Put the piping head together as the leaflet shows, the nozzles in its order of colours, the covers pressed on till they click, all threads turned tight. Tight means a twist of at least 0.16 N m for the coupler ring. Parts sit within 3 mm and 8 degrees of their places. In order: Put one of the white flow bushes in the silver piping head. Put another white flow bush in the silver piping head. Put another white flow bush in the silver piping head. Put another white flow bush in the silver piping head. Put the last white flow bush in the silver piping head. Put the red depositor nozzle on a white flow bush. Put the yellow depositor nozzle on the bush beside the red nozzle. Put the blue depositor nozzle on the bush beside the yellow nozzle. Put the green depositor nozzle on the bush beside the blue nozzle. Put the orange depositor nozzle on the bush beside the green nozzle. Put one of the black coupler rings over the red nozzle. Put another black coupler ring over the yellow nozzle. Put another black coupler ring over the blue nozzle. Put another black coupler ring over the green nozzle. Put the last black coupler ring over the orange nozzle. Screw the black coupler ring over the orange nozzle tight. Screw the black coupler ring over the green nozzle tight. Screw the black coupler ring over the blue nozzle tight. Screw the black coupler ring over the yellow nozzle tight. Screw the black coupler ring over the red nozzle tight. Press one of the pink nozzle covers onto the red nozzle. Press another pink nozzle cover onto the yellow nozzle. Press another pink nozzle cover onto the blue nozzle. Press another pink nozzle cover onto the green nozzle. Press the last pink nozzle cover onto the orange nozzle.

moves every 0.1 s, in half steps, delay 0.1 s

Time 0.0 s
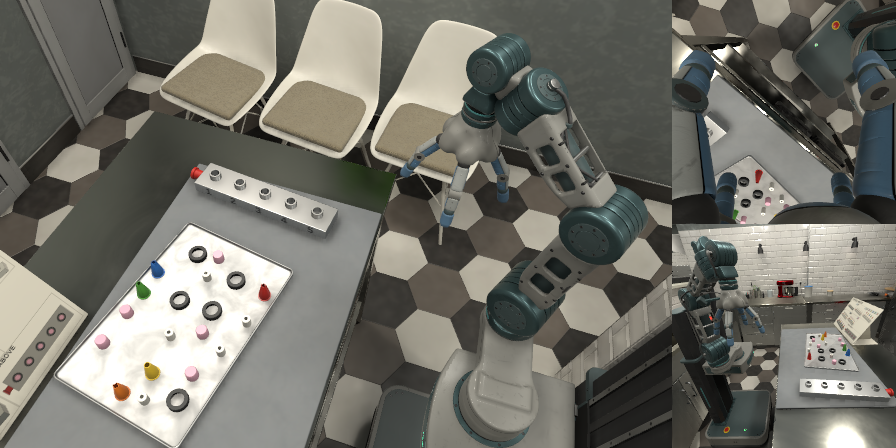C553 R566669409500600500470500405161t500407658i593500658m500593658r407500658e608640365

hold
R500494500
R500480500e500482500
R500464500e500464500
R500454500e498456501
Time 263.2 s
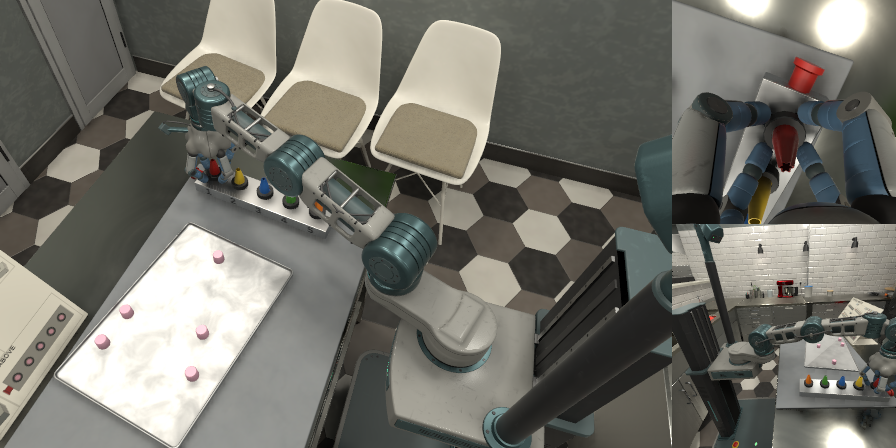C553 R435730469499600500571500571042t500469658i531500657m500530658r470500657e489675423

Rt500506500i495500500m500501500r505500500
Rt500503500i495500500r505500500
Rt500503499i497500499m500494499r504500499
Rt500507497i490500496m500488496r510500496
Rt500511495i484500493m500483494r516500493
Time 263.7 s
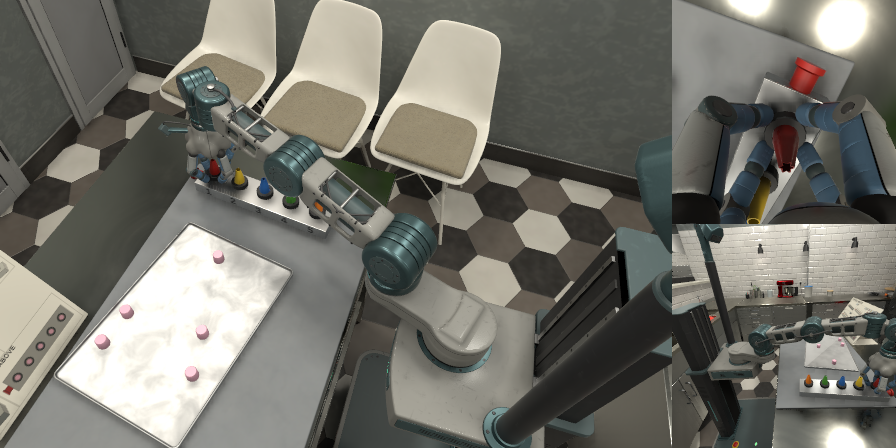C553 R435730469499600500571500571039t500472658i529500658m500530658r472500658e489675423

Rt500509496i487500494m500487495r513500494
R501500502500502500500i488500495
R501500502500514500500
R501500502500532500500r512500495
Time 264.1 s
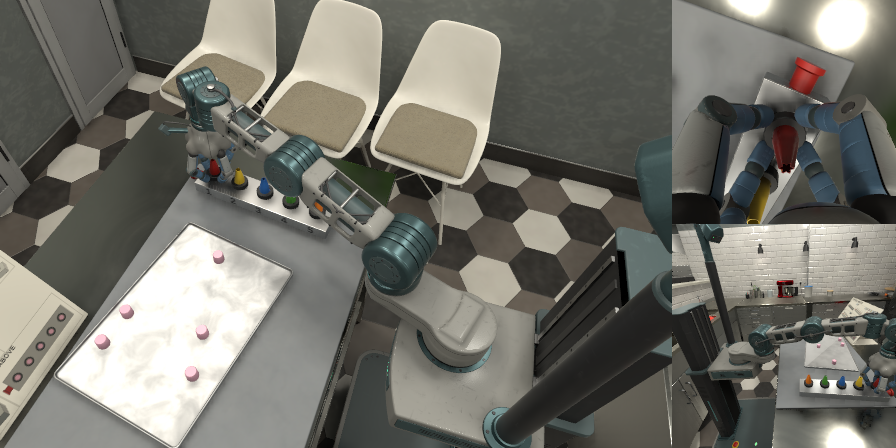C553 R435731469499600500571500571036t500473657i528500657m500529658r473500657e489675423

R500500500500548500500
R500500500500558500500i487500495m500487495r513500495
R502500499500562500500t500510496i486500494m500485494r515500494
R502500499500564500500t500511495i484500493m500484493r516500493
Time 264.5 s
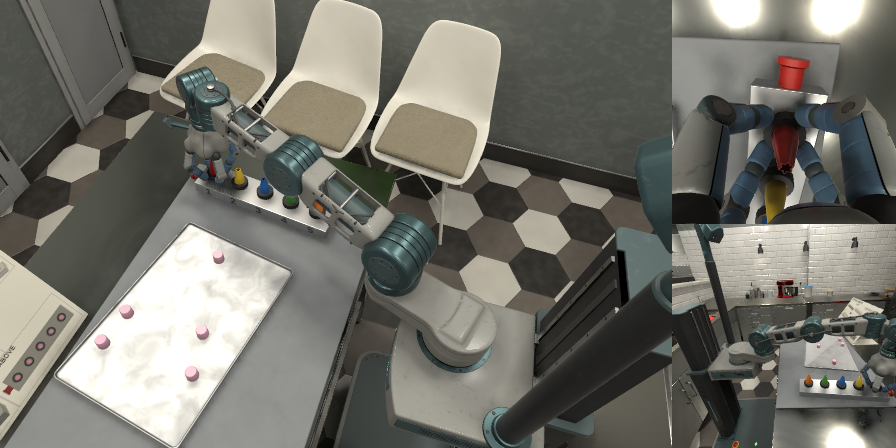C553 R435731469499600501590500544036t500473657i528500657m500528658r473500657e489675422

R502500499498564501500t500512495i483500492m500483492r517500492
R503500501498562501500
R503498501500542500500i483499492m500483493r517499492
hold
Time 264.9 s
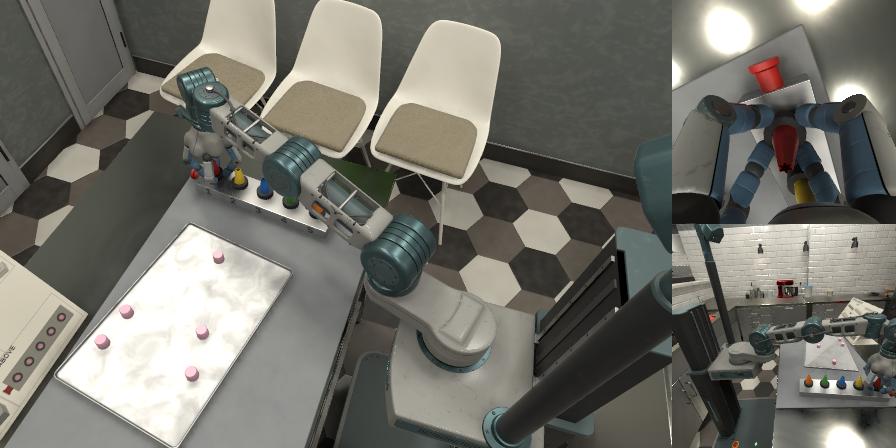C553 R435731469499600500600501499036t500473657i528500657m500528657r473500657e489676422

hold
R503498501
hold
hold
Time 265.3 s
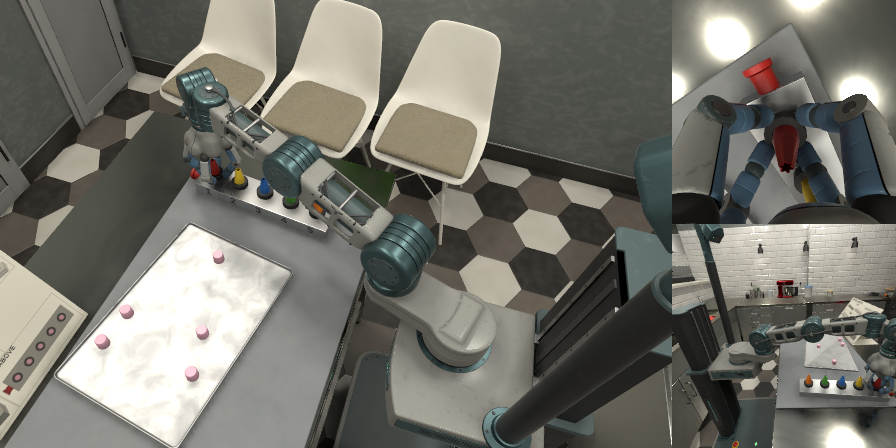C553 R435731469499600501600501493036t500473657i529500657m500529657r473500657e489675422

Rt500509496i486499494m500486494r513499494
R503496501501504502500t500503499i494500498m500495498r505500498
Rt500499500i501500500m500501500r499500500
R503494501t500497500i503500500m500503500r497500500
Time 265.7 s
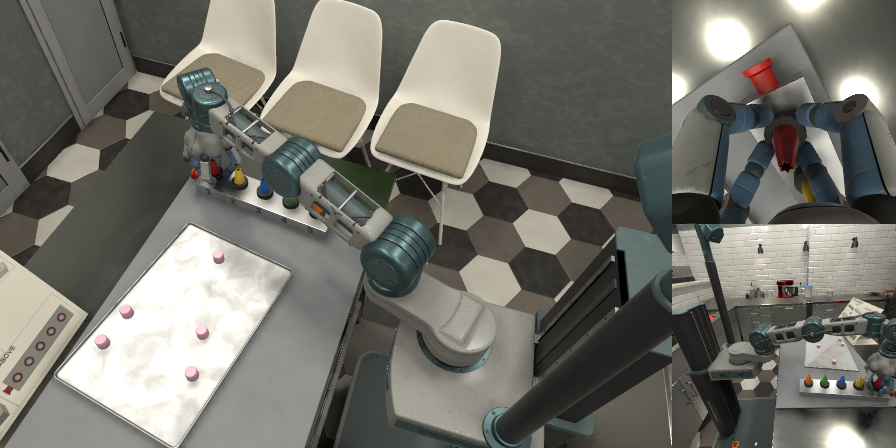C553 R435731469499600501600502492038t500473658i529500657m500529657r473500657e488675422

R503490501501502502500t500495500i505500500m500504500r496500500
R502482499t500494500i506500500m500505500r494500500
R499462498502500503500i503500500m500503500r495500500
R500442496505500504500t500498500r497500500
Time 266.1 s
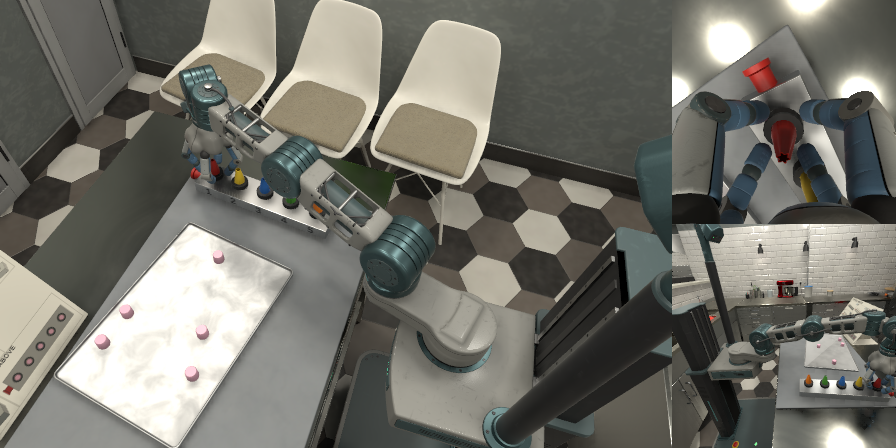C553 R435728469497600502600503491049t500466658i535500657m500534658r467500657e488674421

R496438486
R488446468501496502500t500506500i495500500m500495500r505500500
R477462440499484498500
R462476409497472495500i495500500
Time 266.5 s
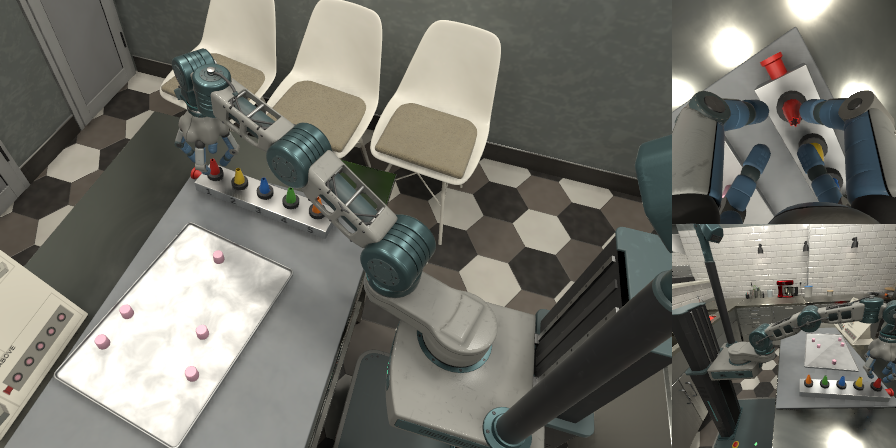C553 R434715465495600504600505493045t500468658i533500657m500532658r467500657e492664419

R456486391495462491500t500503499i496500499m500496499r504500499
R457492389495454491500t500500499i498500500m500499500r501500500
R457496389497450495500
R455498385499446498500t500499500
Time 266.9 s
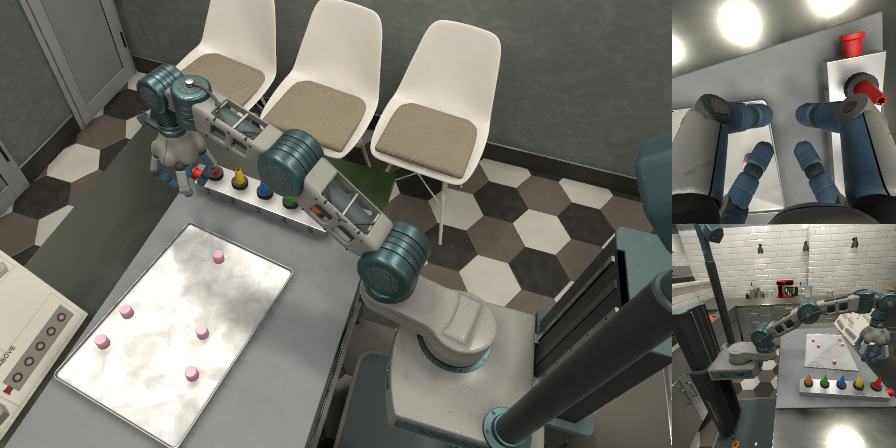C553 R425713441500600500597500524038t500472657i529500657m500529657r471500657e488659409

R455498385500444500500
R454498388500442500500
R454500388500442500500
R455500385500440500500
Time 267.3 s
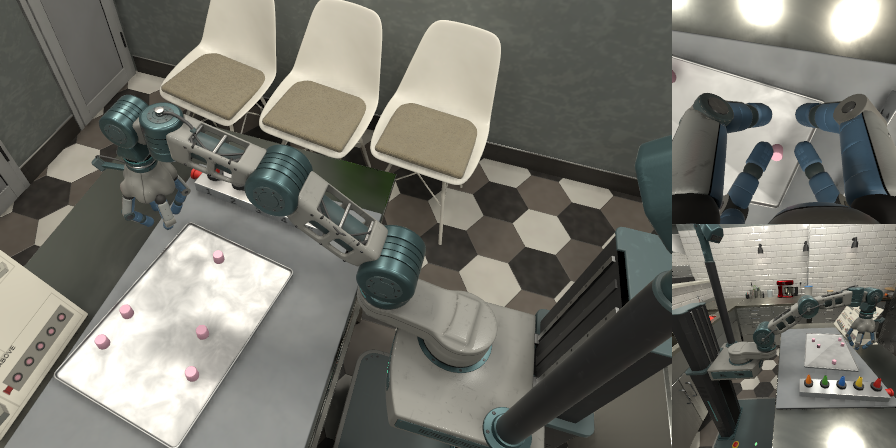C553 R415713416500600500578500562039t500471657i529500657m500529657r471500657e484657396

R457500384501440502500e471524445
R458502386500440504500e474524443
R459502388502442508500e479514443
R458500386502444511500e484510440
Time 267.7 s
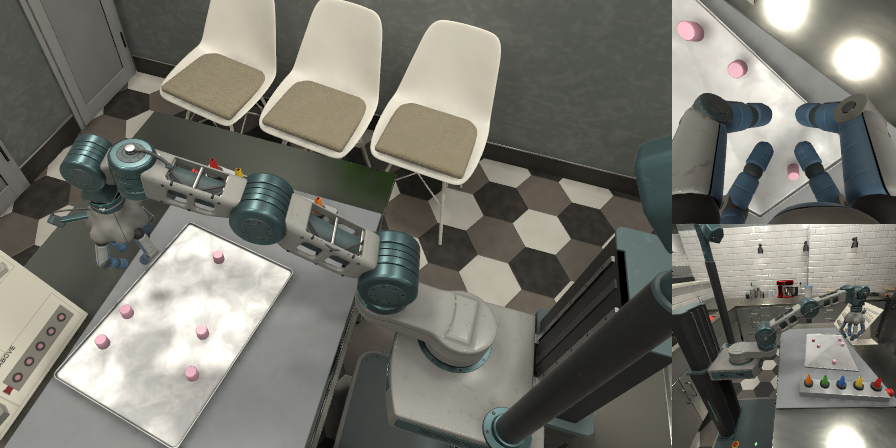C553 R406713391498600501543500590039t500471657i529500657m500529657r471500657e478662384

R458506386503446512500e483520450
R458516390503450512500e481532451
R463536404503454510500e478548457
R468550417502460508500e478552466
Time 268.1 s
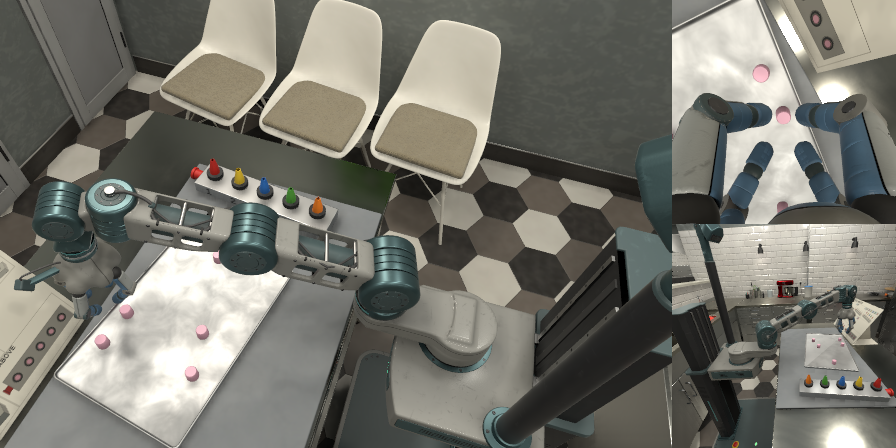C553 R396715367489599500504500600039t500471657i529500657m500529657r471500657e473668372

R481556451501472502500e482548476
R491552480501482497500
R497532495
R499510498
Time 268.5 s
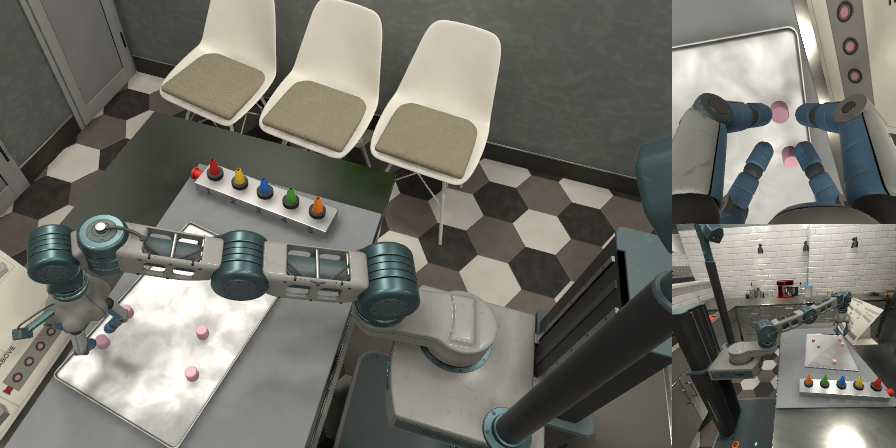C553 R393726357489599500485498599039t500471657i529500657m500529657r471500657e469678366

hold
hold
R498522501499500498500
R499544503
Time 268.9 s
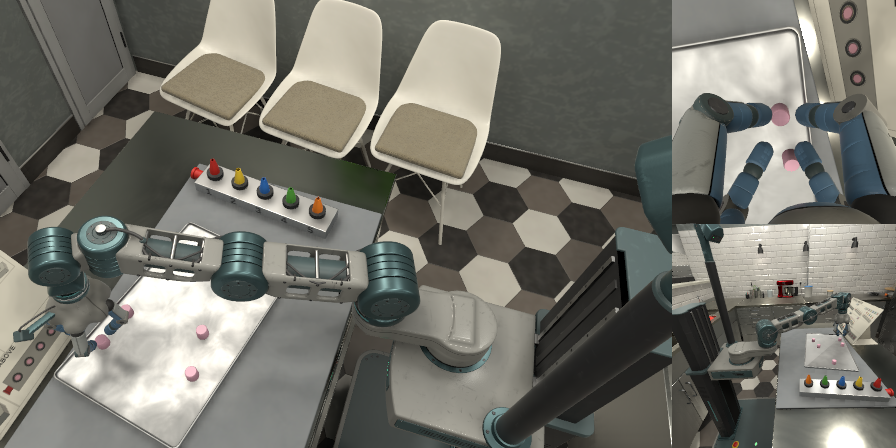C553 R393727357489599500485498599039t500471657i529500657m500529657r471500657e469679366

R500552500500500496500
R500544500t500504500i495500500m500495500r505500500
R501528497
R501514502t500504500i495500500m500495500
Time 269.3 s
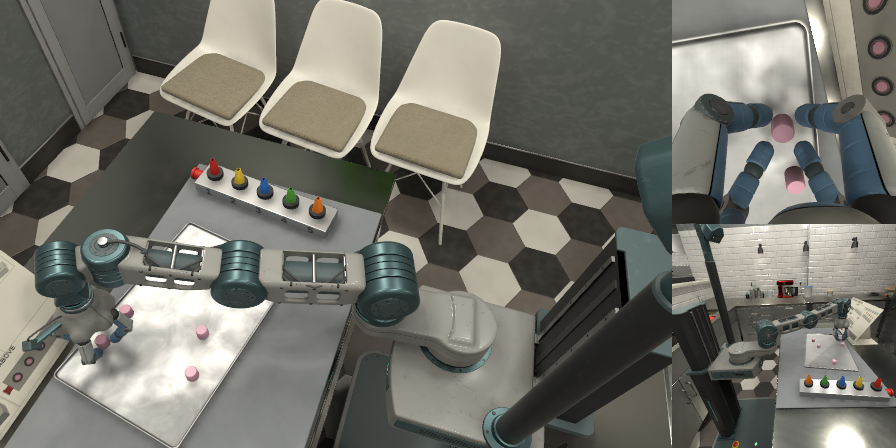C553 R393736357491600499485499599038t500472657i528500657m500528658r471500657e468686366

Rt500504500i495500500m500495500r505500500
Rt500504500i495500500m500495500r505500500
R500500500t500504500i495500500m500495500r505500500
Rt500504500i495500500m500495500r505500500
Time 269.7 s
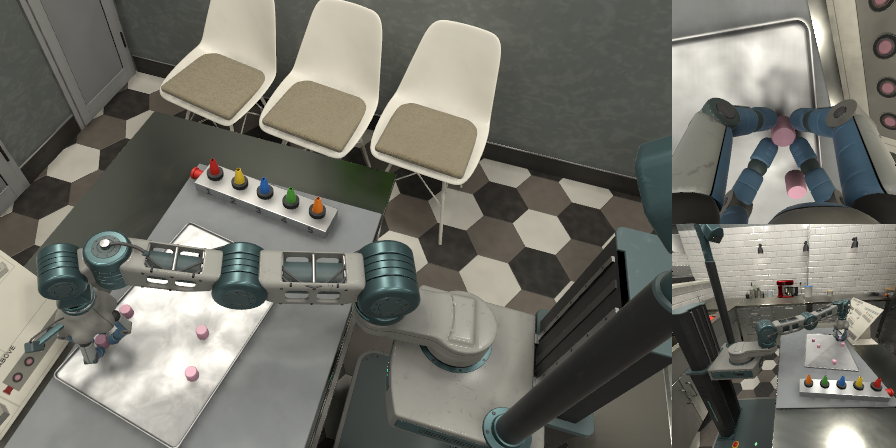C553 R393738357491600500485499599024t500478657i521500658m500521658r478500657e468688367

Rt500504500i499500500m500495500r502500500
Rt500502499i494500498m500494498r505500498
Rt500510494i482500490m500482490r518500490
Rt500517490i471500482m500471482r529500483
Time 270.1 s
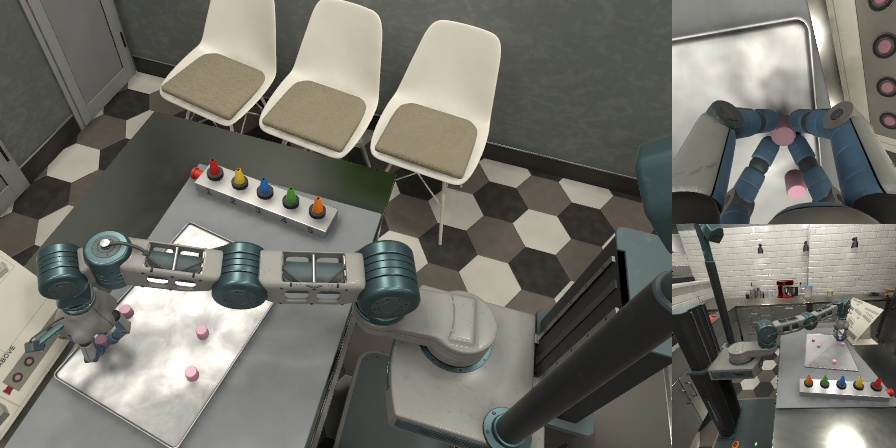C553 R393738357491600500485499599020t500480657i519500658m500519658r480500658e468688367

Rt500519489i468500479m500469479r531500480
R500494500i469500480
R500470500e503486494
R501440502499500503500e508464493
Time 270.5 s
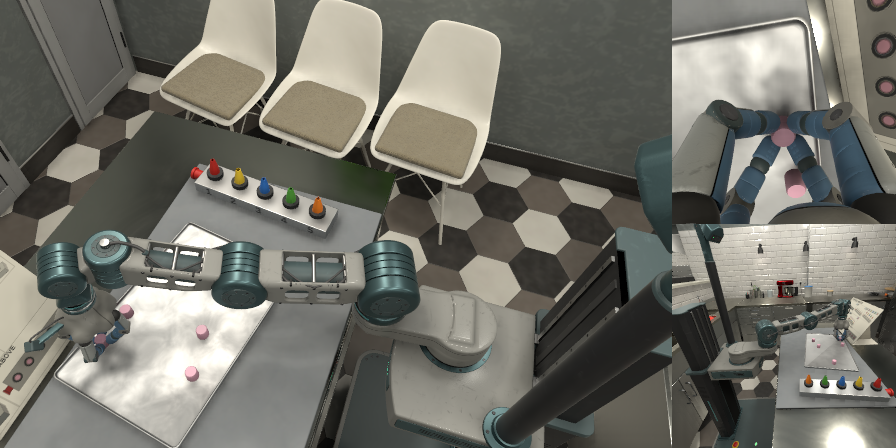C553 R393737358491600500485499599017t500481656i518500657m500517657r482500657e468688367

R508410514501498506500e515438510
R512396530501494506500e522422518
R519406549502484503500e527416524
R525426559501476502500e521450525
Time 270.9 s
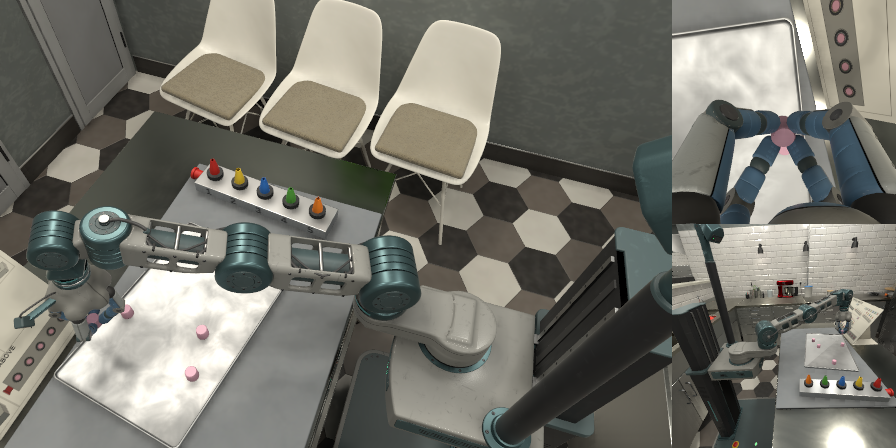C553 R394718362487599499481498598017t500481656i517500657m500517657r482500657e471676368

R529448575501470497500e512484532
R534468596500460493500e510488545
R543482616502452492500e514484564
R547492623501448495500e522490575
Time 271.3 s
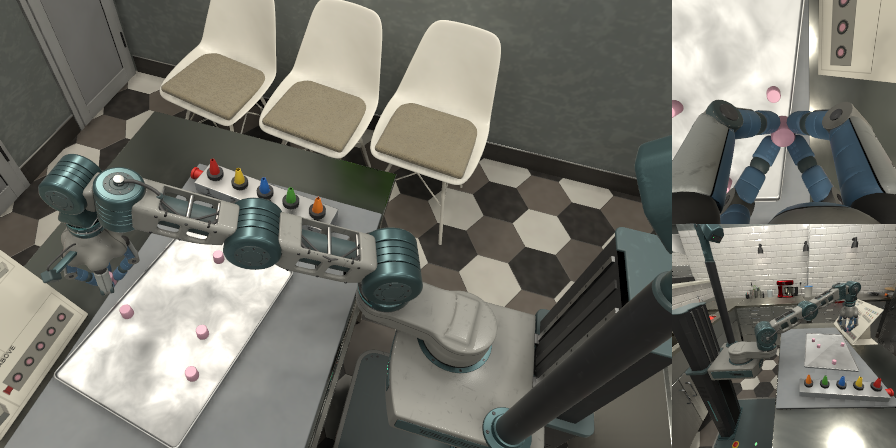C553 R401708380490599497456498590017t500482656i517500657m500517657r482500657e474668376

R548498624501446497500e526494577
R547500623499442498500e526500573
R547502623500440500500e522498570
R547502623502440499500e520498567
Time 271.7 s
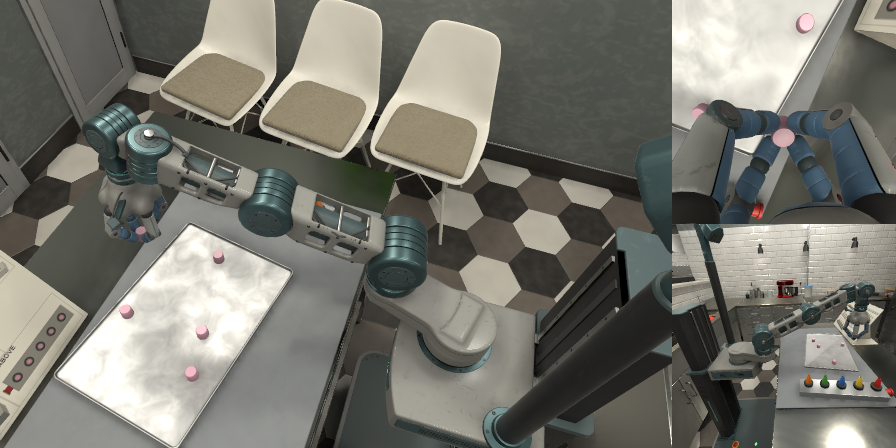C553 R411707407493600493423499564017t500482656i517500657m500517657r482500657e480667392

R547502623503440501500e517496562
R546500621504440502500e523494556
R548500620507442505500e530498564
R549500622511444507500e538498566
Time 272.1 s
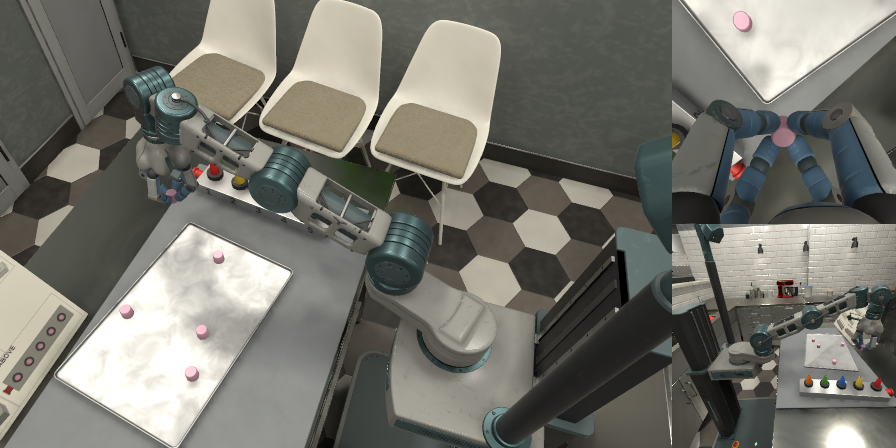C553 R422707434494600493403496524017t500482656i517500657m500517657r482500657e484667406

R549502622512446509500e541502564
R546506617514450508500e540506562
R540512606516454507500e535508554
R531522582514458504500e526512541
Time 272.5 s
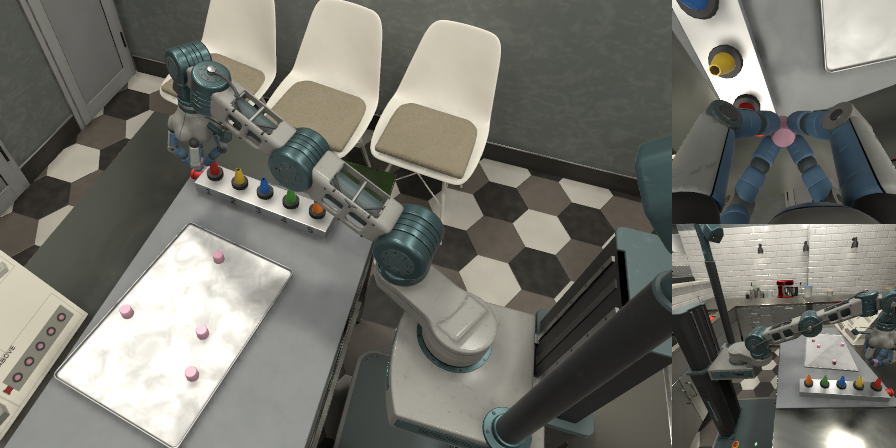C553 R432709460490599499402490484017t500482656i517500657m500517657r482500657e492668420

R517534550509466499500e510518526
R506548522502480496500e494524513
R501546506497492495500e488524500
R499526498e493516500
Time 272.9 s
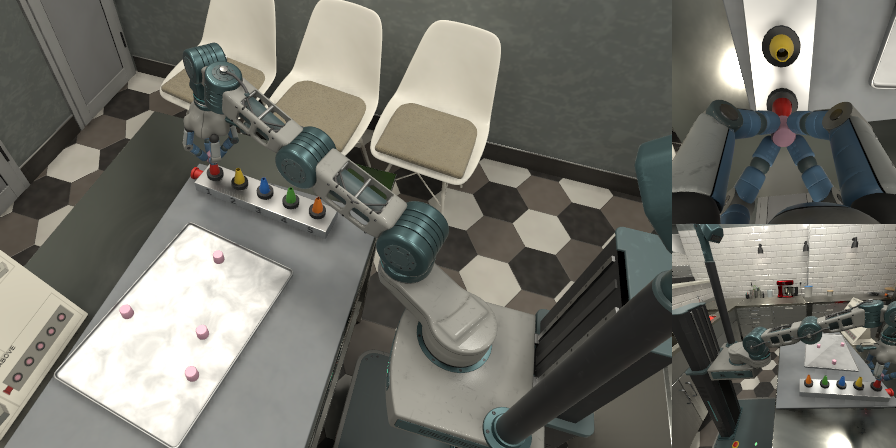C553 R435717469490600500407491464017t500482656i517500657m500517657r482500657e495673427

hold
R500500500
hold
hold
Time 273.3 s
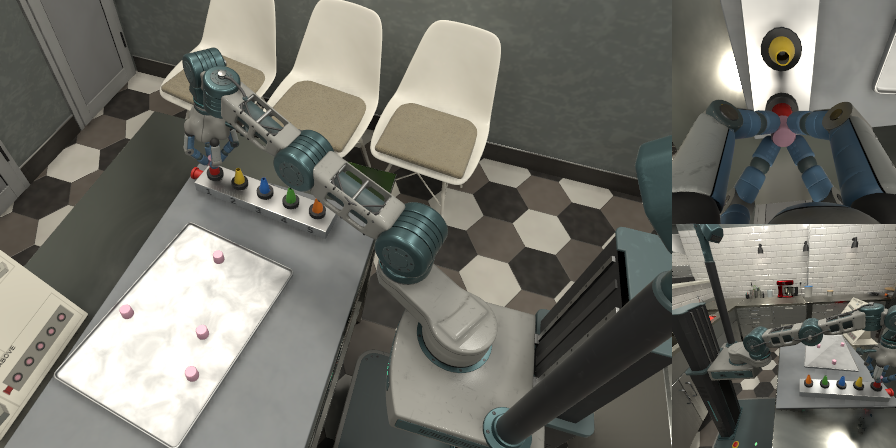C553 R435719469491600500407492463017t500482656i517500657m500517657r482500657e494675427

hold
hold
R500502500t500517491m500469479
R503506501499500498500
R503510501
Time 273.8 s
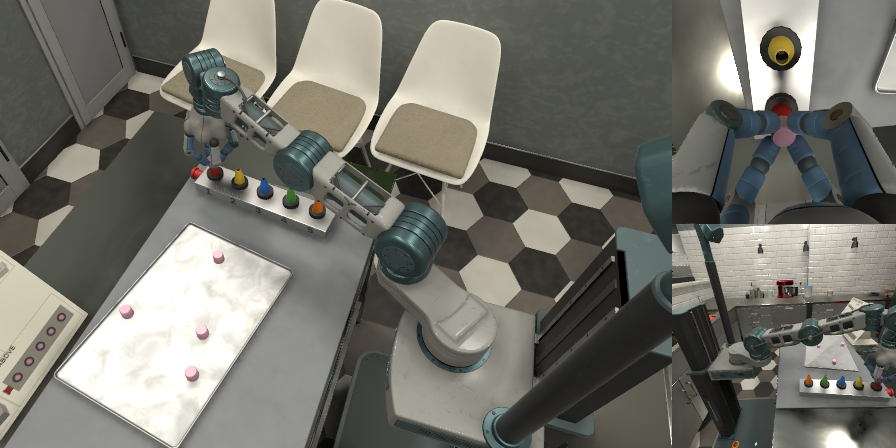C553 R435719469492600500407492463017t500481656i517500657m500517657r482500657e494675427

R500510500
R499508498
R500512500499500498500
R500516500e491504496
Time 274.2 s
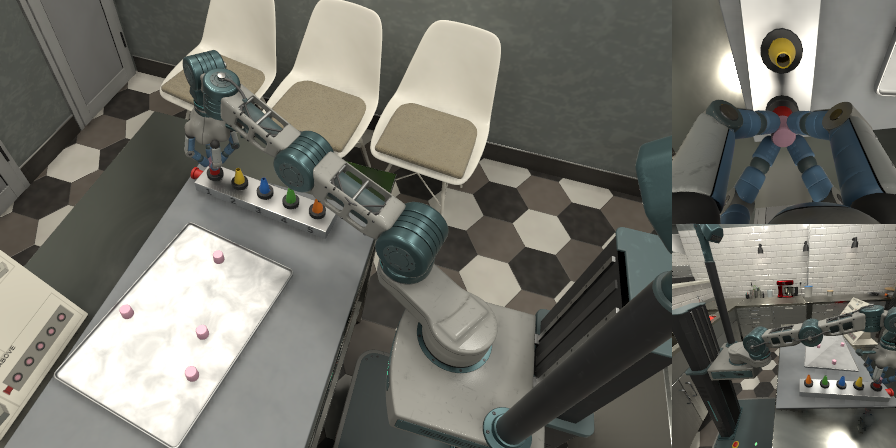C553 R436720469492600500407492463017t500481656i517500657m500517657r482500657e494676427

R500518500e490502494
R500518500e493506500
hold
hold
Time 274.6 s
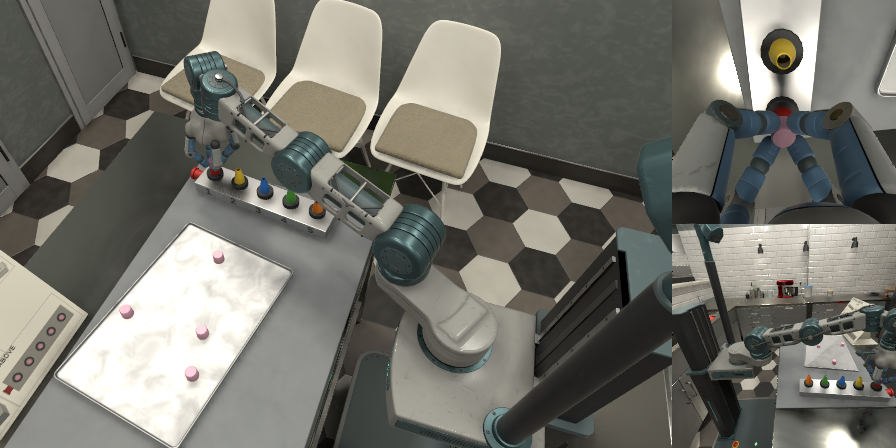C553 R436721469492600499407492463017t500482656i517500657m500517657r481500657e492676426

R498508501t500510495i481500490m500480489r519500490
R500500500500500500500t500502499i497500498m500497498r503500498
R500498500t500498500i502500500m500502500r498500500
R500498500t500497500i504500500m500504500r496500500
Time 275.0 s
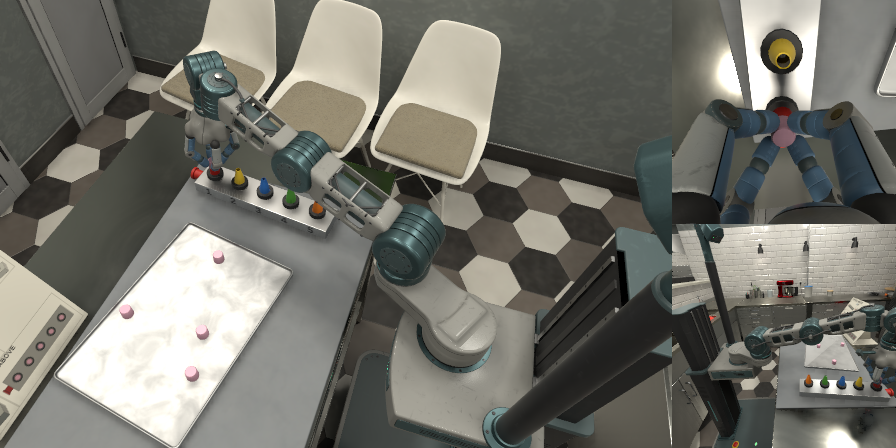C553 R436720469492600499407492463018t500481656i518500657m500518657r481500657e493675426

R497494499t500492500i509500500m500509500r493500500
R498486497501500502500t500490501i510500500m500510500r492500500
R494472485t500494501i507500500m500507500r494500500
R488462468m500503500
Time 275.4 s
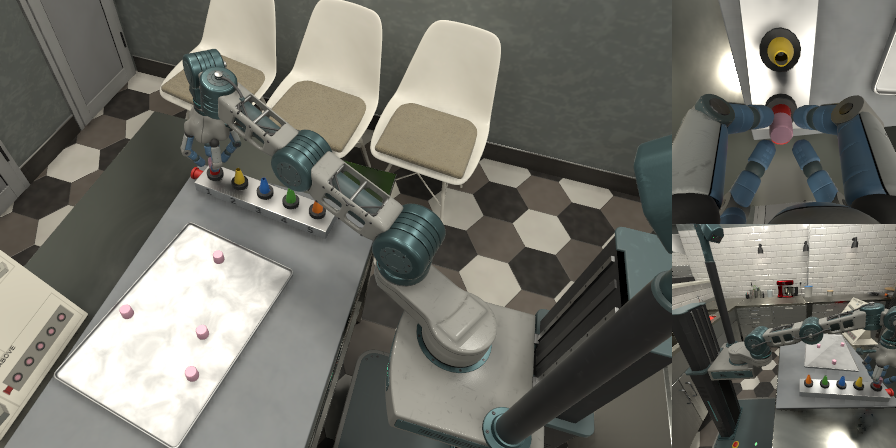C553 R435718468491600500407492463037t500472657i527500657m500528657r473500657e493674426

R475466432498500497500
R463478399493500492500
R456490383494500490500
R454496379495502491500
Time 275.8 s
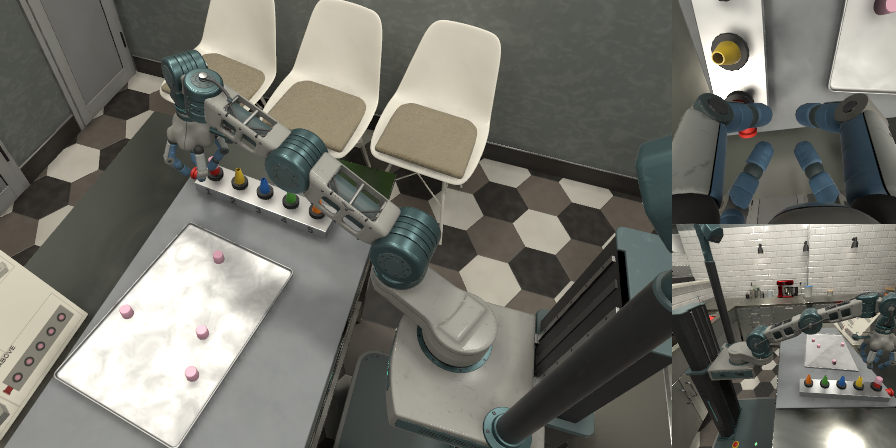C553 R430712455494600498407493464039t500471657i529500657m500529657r471500657e490667418

R454498376496502493500
R454498376498502492500
R453500377
R453500377502500499500
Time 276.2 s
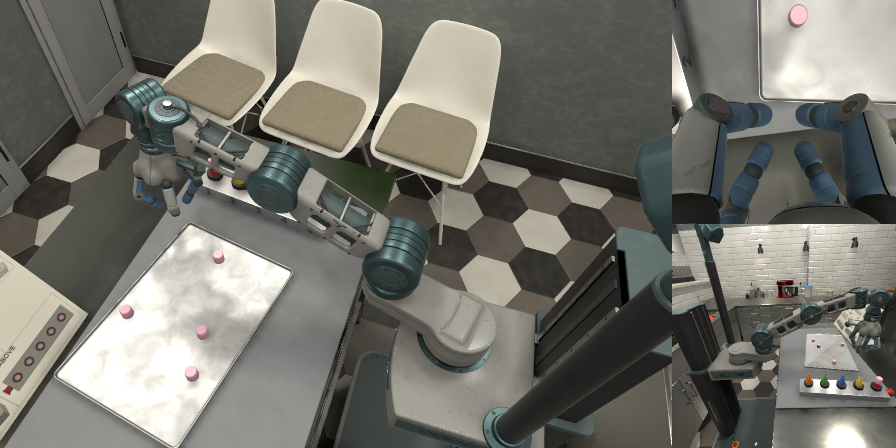C553 R421712428500600495406498465039t500471657i529500657m500529657r471500657e484663402

R455500378503502501500
R455500378503502501500
R454506379504502502500
R455514381503502505500
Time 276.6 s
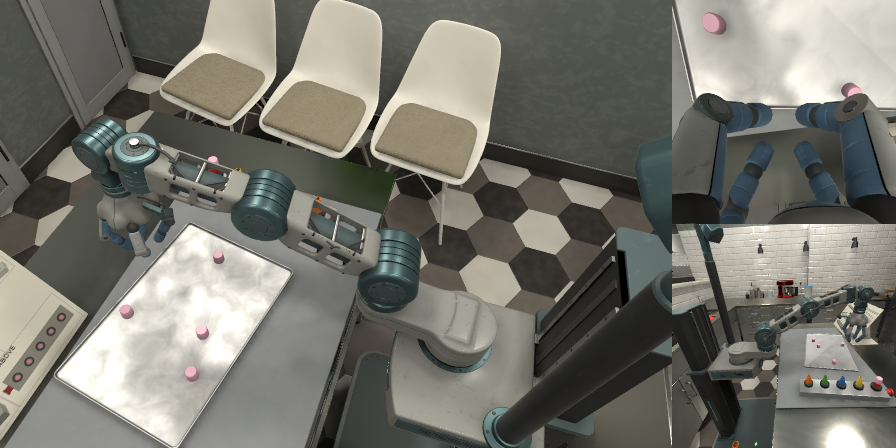C553 R409712398500600497406499466039t500471657i529500657m500529657r471500657e478662386

R461532391503500505500
R464550410502500503500
R476560442502500499500
R488556475501500497500
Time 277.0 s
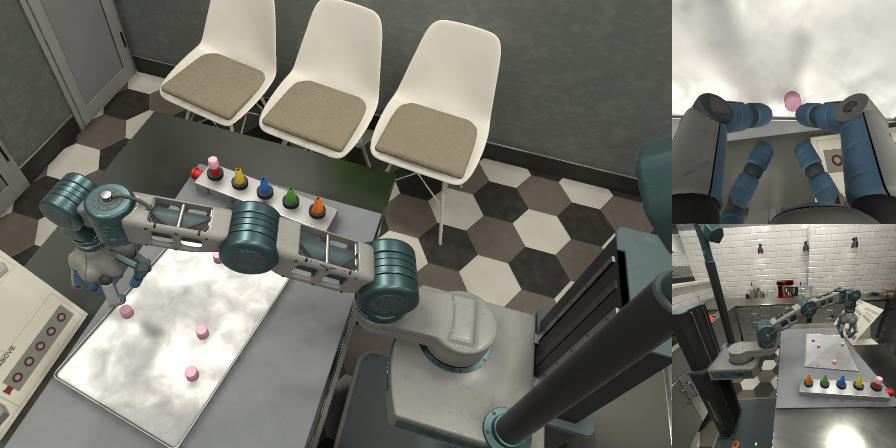C553 R401721376498600500406498467039t500471657i529500657m500529657r471500657e474666371

R496532493
R498510501
R500500500500500500500
hold
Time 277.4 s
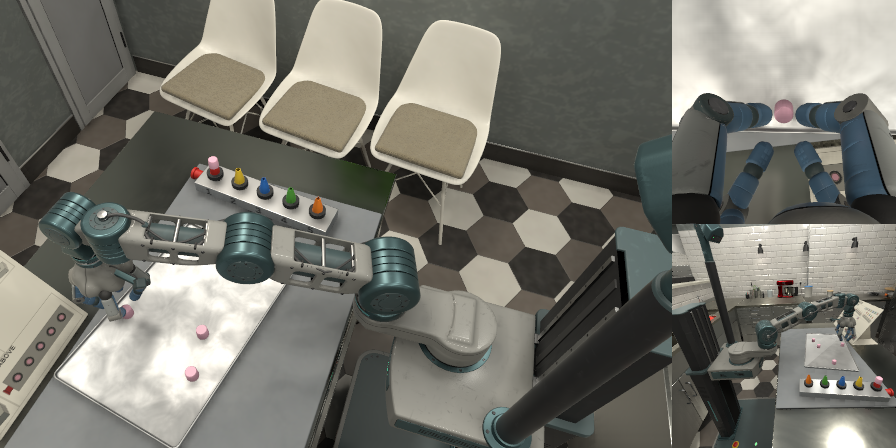C553 R401727375499600500406499467039t500471657i529500657m500529657r471500657e472671370

hold
hold
hold
R500522500
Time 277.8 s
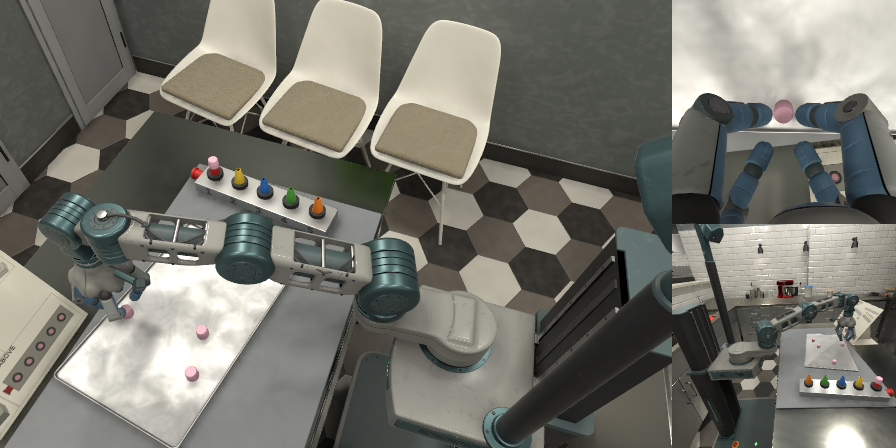C553 R401727375499600500406500467039t500471657i529500657m500529657r471500657e472671370

R500542500499500498500
R501550502
R500542500t500504500i496500500m500495500r504500500
R500528500
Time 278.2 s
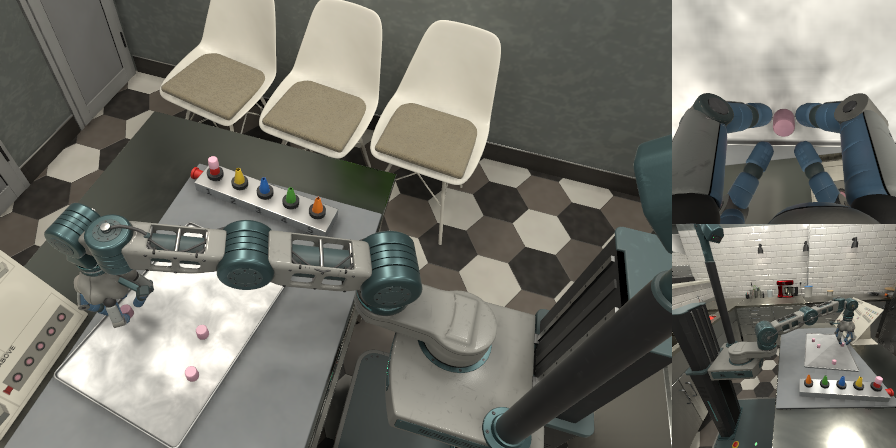C553 R401735375500600500406500467039t500471657i529500657m500529657r471500657e471678371

R500514500m500495500r504500500
R500506500t500504500i496500500m500495500r504500500
Ri496500500m500495500r504500500
Rt500504500m500495500r504500500
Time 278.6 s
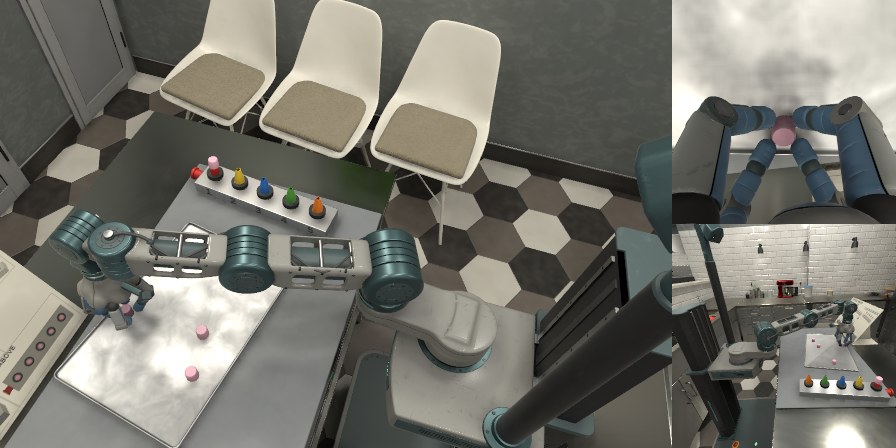C553 R401738375500600500406500467027t500476657i524500657m500523658r476500657e471682371

Rt500504500i496500500m500495500r504500500
Rt500502501i496500501m500497500r504500501
Rt500499500i496500500m500500499r499500500
Rt500502499i499500499m500497498r502500499
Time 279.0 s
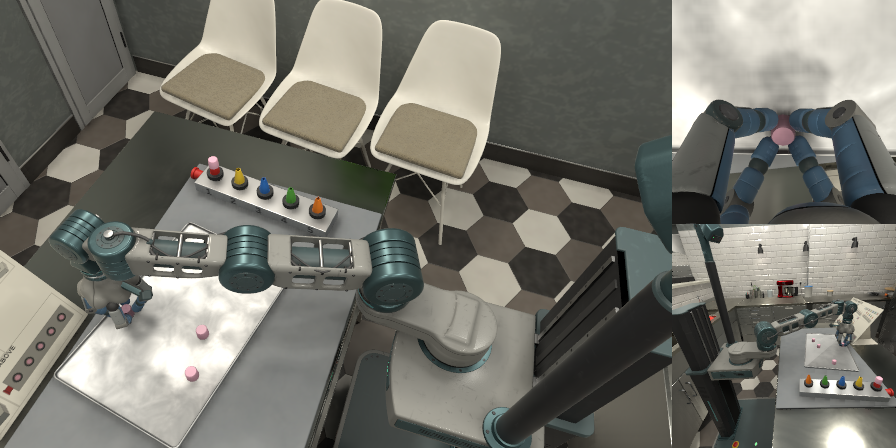C553 R401738375500600500406500467023t500479658i520500658m500520658r479500658e471682371

Rt500510496i488500494m500484493r514500493
Rt500516492i479500488m500475487r524500487
Rt500516492i479500488m500476487r524500487
Rt500515492
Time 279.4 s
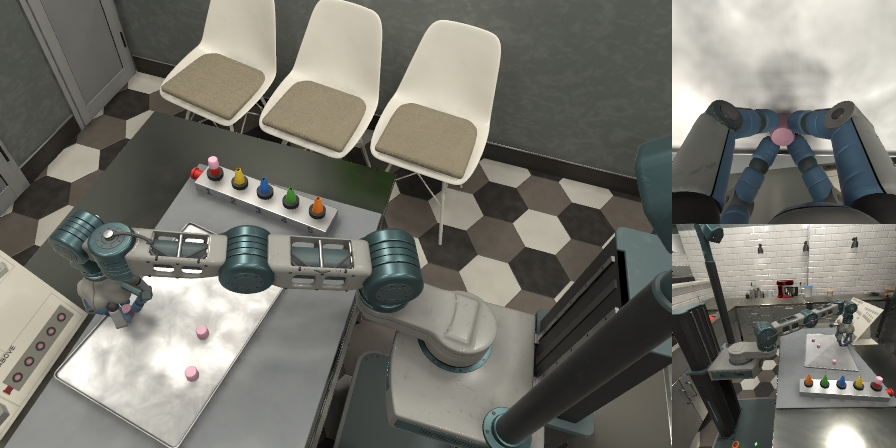C553 R401738375500600500406500467019t500480657i518500656m500518657r480500657e471682371

Ri480500488m500476486
Ri479500488r523500487
R500494500
R500472500
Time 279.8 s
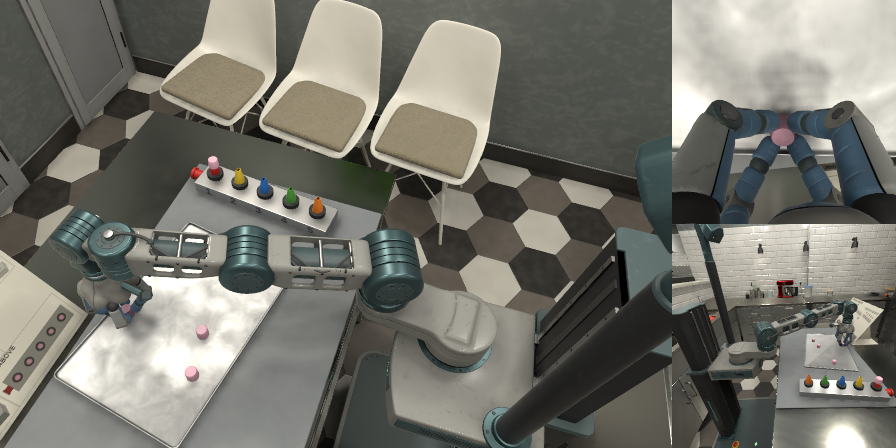C553 R401738375500600500406500467018t500481657i518500656m500518657r481500657e471682371

R501444502
R507414512501500502500
R514396524
R529402546
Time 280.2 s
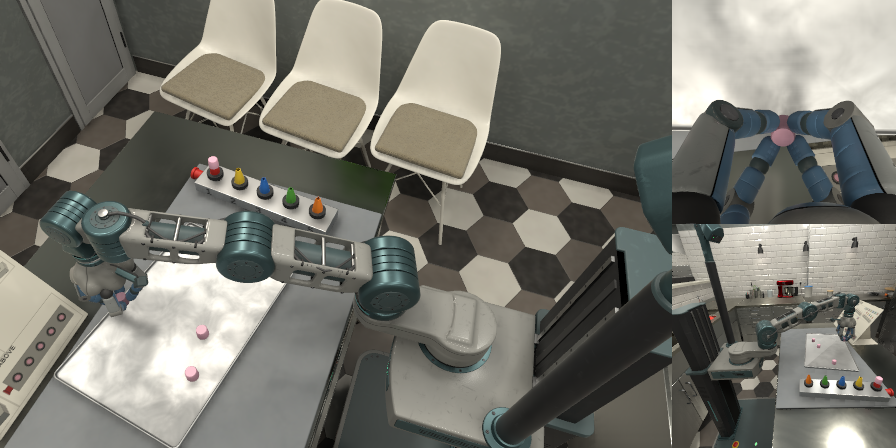C553 R401724376499600500406499467018t500481657i518500656m500518657r481500657e472671371

R542418566
R553444592501500497500t500516492i478500487m500474485r525500486
R561466606t500518490i475500484m500471482r528500483
R563484607499498498500t500519490i473500483m499470481r529500482
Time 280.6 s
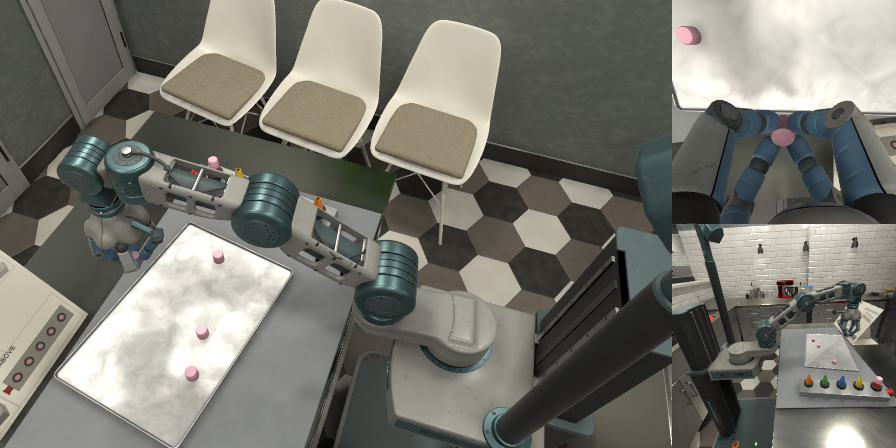C553 R411709392500600500406500467018t500481657i518500656m500518657r481500657e480655378

R565494608t500520489i472500482m499469480r530500481e550458547
R565500610500498500500e546468545
R564500608e544476549
R565498610
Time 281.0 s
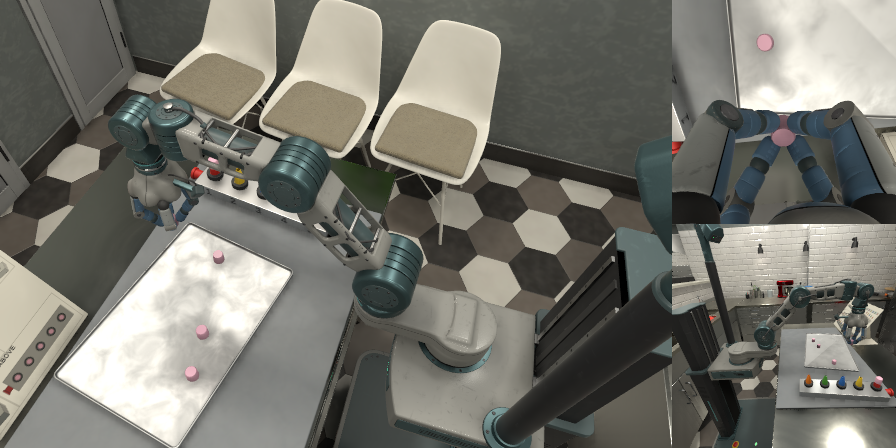C553 R425708416500600500406500465018t500481656i518500656m500518657r481500657e491645389

R566500612
R564500608500498500500
R564502608
R564504608502498499500
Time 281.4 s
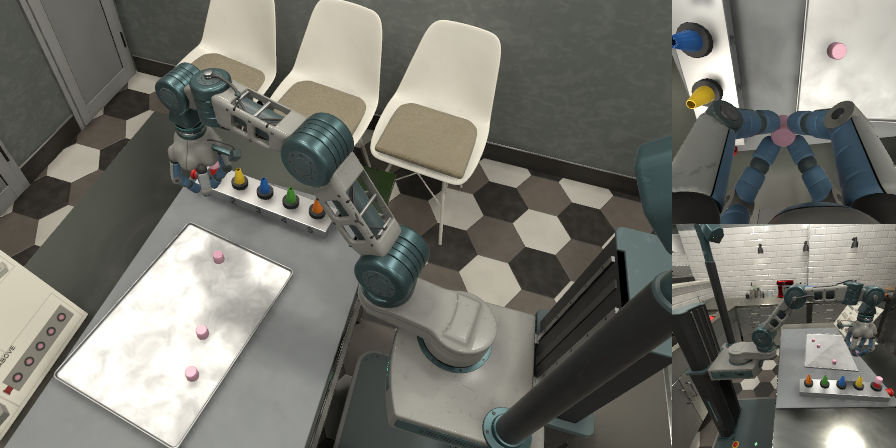C553 R437707437500600500406499465018t500481656i518500656m500518657r481500657e500643401

R561510603
R546520580
R531530554500500500500
R515542526
